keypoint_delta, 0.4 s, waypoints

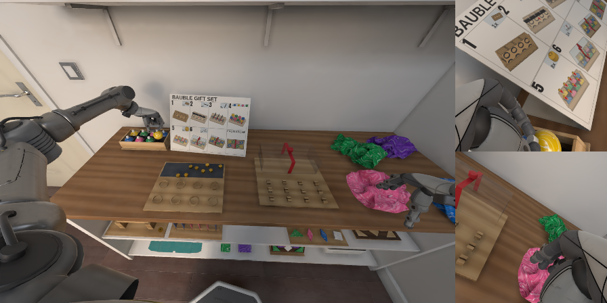R 491 414 230, 0 100 0, 24 0 97, 104, tips 9 -10 133, 25 112 135, 6 113 135, -11 113 131. L -382 465 681, 0 100 0, -75 0 -67, 1, tips 18 -38 122, 19 -62 124, 7 -48 68, -12 -47 60. Base. Head 14 42. Camera 1372, 0 67 74, 100 0 0

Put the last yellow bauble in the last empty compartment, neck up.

R500500500t500500500i500500500r500500500 L497516500511501506504500500t499493498i501507496m500500500r500501500 B500500500
